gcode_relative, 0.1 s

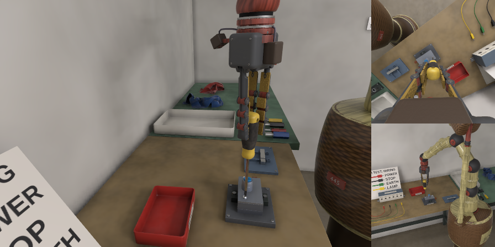R 525 54 230, 0 0 -100, 85 53 0, 31. Camera 753 448 412, -22 -91 -36, -97 25 -4

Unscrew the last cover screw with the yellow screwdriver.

G91 G1 X0.3 Y-0.5 Z0.0 A0.0 B0.0 C-12.2 S0.0
